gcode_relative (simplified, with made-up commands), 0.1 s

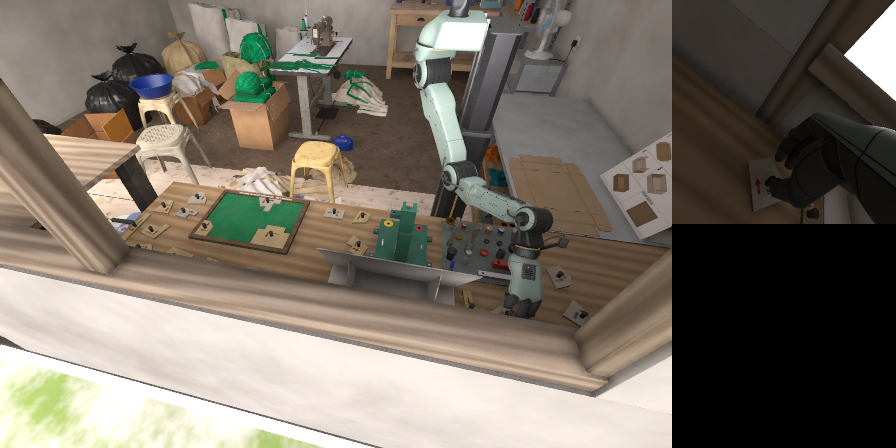R -255 692 73, 0 0 -100, -2 100 0, 25, tips 20 34 149, 31 78 150, 8 78 150, -13 48 80. Base. Camera 124 1271 886, 19 -69 -70, -97 -24 -2

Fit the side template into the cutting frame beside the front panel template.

G91 G1 X1.5 Y0.1 Z-9.2 A0.0 B0.0 C0.0 S19.7
